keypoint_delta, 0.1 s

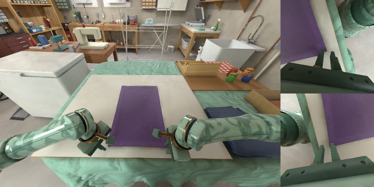R 123 462 154, -11 99 13, -2 -13 99, 20. L -156 464 169, 14 99 7, -53 14 -84, 20. Base. Head 0 42. Camera 1300, 0 67 74, 100 0 0

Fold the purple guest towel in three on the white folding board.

R500494501500500486500502497 L498495498496500489498501500 B500500500
